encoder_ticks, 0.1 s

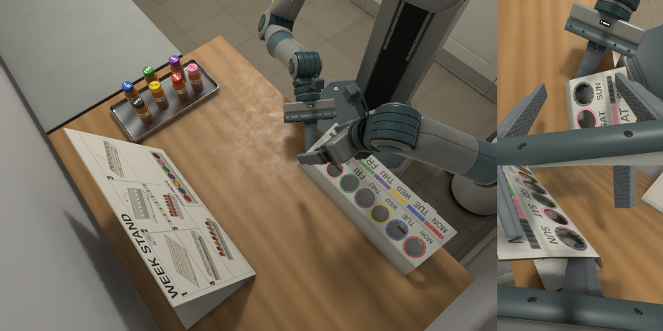R joints 21 15 -44 118 -162 58 12, 591 77 18, 63 63 -46, 70 -71 -1, 0. L joints 57 31 -48 103 -94 94 -40, 575 75 105, -9 -49 -87, -98 19 0, 112. Torso joints 665. Base. Camera 982 245 835, -31 -33 -89, -65 76 -5
2288,2221,1543,3385,205,2708,2179,0,2693,2399,1504,3222,974,3120,1598,112,665,0,0,2048

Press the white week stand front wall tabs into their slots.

2295,2217,1541,3366,202,2729,2180,1,2655,2412,1494,3238,956,3098,1585,114,664,0,0,2048
